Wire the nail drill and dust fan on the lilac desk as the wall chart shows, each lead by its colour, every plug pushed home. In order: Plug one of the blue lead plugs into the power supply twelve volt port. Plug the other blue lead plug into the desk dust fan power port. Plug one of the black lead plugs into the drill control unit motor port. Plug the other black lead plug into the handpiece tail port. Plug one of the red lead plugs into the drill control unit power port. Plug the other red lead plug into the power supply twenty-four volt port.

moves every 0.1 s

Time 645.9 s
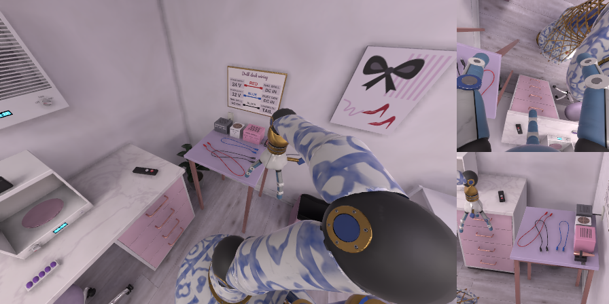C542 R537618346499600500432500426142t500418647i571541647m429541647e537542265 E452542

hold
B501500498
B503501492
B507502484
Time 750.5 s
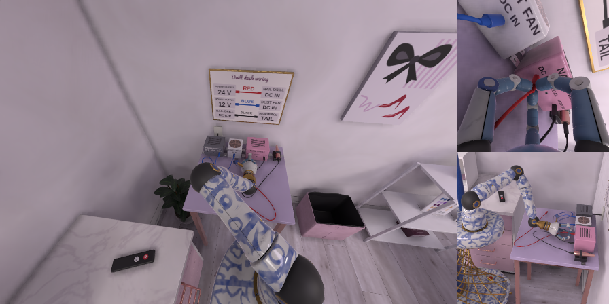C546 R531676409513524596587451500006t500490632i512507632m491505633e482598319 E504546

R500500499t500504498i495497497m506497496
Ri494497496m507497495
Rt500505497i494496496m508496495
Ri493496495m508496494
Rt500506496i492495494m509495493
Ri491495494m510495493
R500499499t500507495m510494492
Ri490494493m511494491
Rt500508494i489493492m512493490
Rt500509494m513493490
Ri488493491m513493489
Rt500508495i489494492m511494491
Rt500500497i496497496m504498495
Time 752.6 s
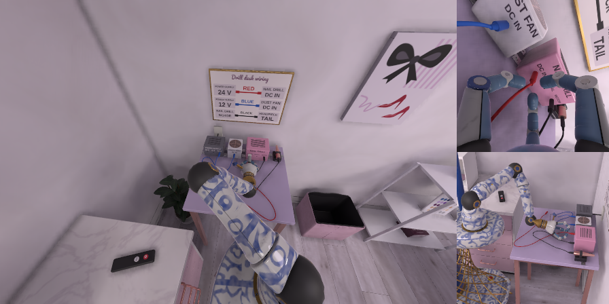C546 R529674403511525596587451503029t500477633i519511633m481511632e481595316 E504546

R485483478495492501500t500492500i507504500m493504500
R482486481492488500500e503471488
R480490484491485500500
R480493485490485500500
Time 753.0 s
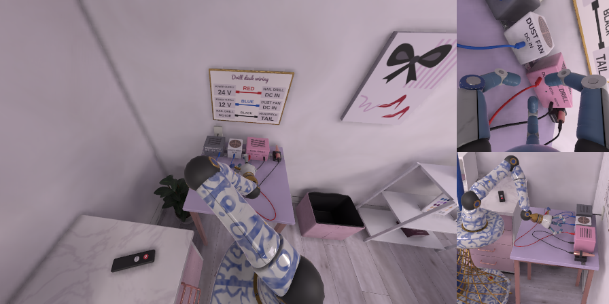C546 R520669395494535593585453524042t500471632i525514633m475514633e482583312 E504546

R479494486490484499500
R478495486490484498500
R476496486490484498500e510478491
R475497486490484498500e509479490
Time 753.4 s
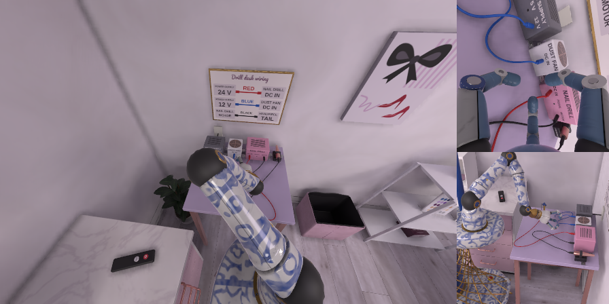C546 R510667388475548584576456548042t500471632i525514633m475514633e486572308 E504546

R473498486490484497500e509480490
R473499487490484496500e509481490
R472499487491484496500e508483490
R472500487491484496500e508485491
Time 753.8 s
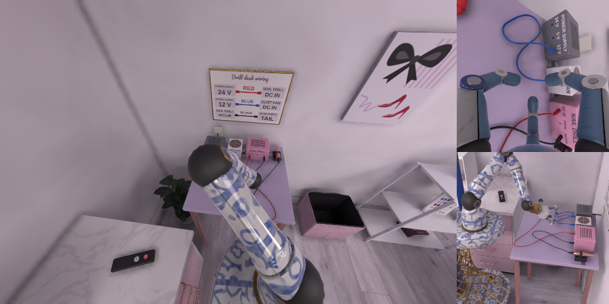C546 R498667382461560569560460569042t500471632i525514633m475514633e489565303 E504546

R472501488491484495500e507487492
R472502489491484494500e505490493
R472503489492484494500
R473503489492484494500
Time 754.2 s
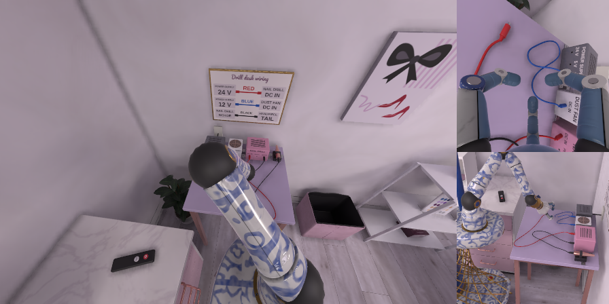C546 R485669377452571551538464585042t500471632i525514633m475514633e491560300 E504546

R474504490492484493500
R475505491493485493500
R477506492494485493500e494504498
R478507492494485492500
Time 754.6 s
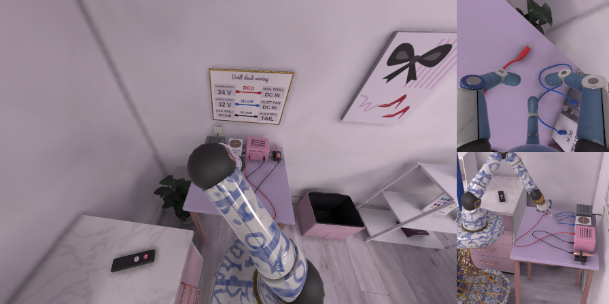C546 R475671372451581533514470594042t500471632i525514633m475514633e491560299 E504546

R479509492495486492500
R480511493496488493500
R484513494497491495500
R489513496498495498500
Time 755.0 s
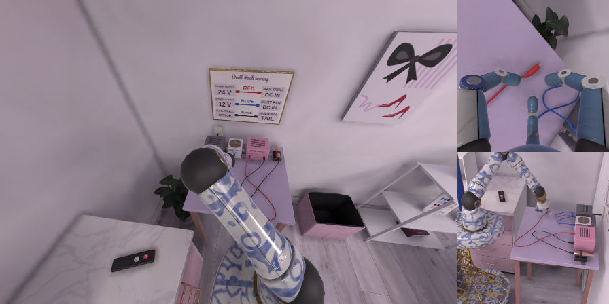C546 R467676369455587521497475597042t500471632i525514633m475514633e487563299 E504546

R493511497
hold
hold
hold
hold
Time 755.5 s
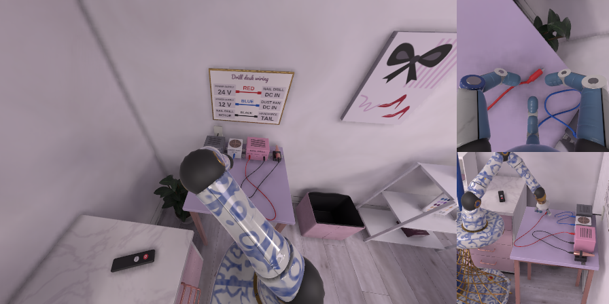C546 R466678368454587520496475597042t500471632i525514633m475514633e486565300 E504546

hold
R500500501
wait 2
R501499500
hold
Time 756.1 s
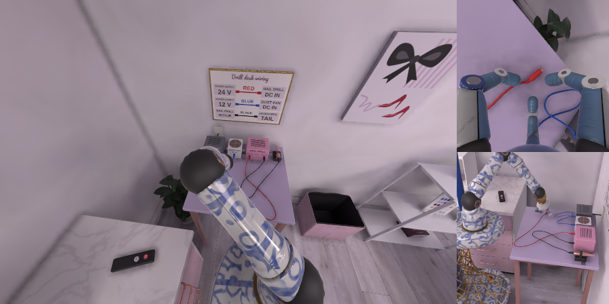C546 R466678369454587520496475597042t500471632i525514633m475514633e486565300 E504546

R500500500t500504500i497499500m502499500
R498501501t500506500i495497500m504497500
R496502501
R496502501t500504500i496497500m504498500
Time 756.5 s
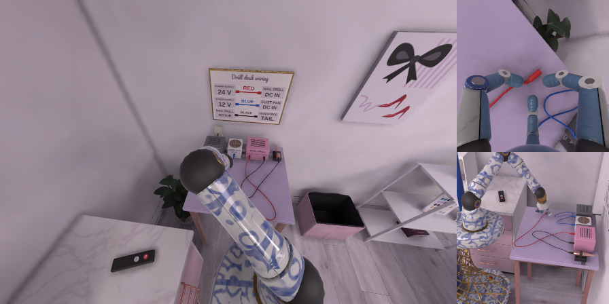C546 R465679369454587520496475597033t500476632i521512633m478512633e485566300 E504546

R496502501i496498500m505498500
R496502502t500503500m504498500
R496502502t500499500i498499499m501499499
R497503502t500502498i495497497m504498497
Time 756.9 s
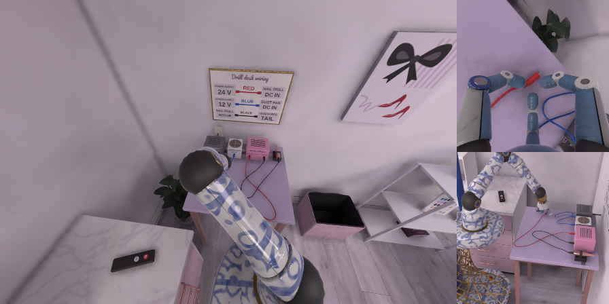C546 R464680370454587520496475597025t500479633i518510633m482510632e485567301 E504546

R497503501500499500500t500499500i499499500m501499500
R497503501t500502499i497498499m504498499
R497503501t500501501i502501501m499501501
R498504502i502501501
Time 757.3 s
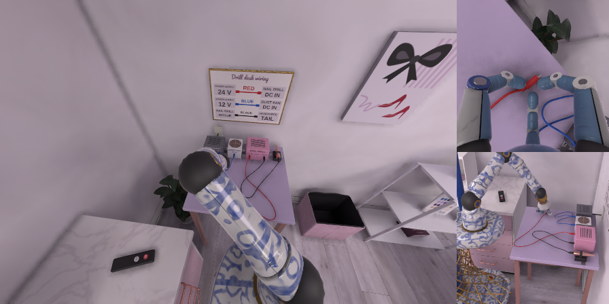C546 R462681370454587520495475597021t500480632i515509632m485509631e484568302 E504546

R499504502m498501501
R499504502
R499504501
R500504500
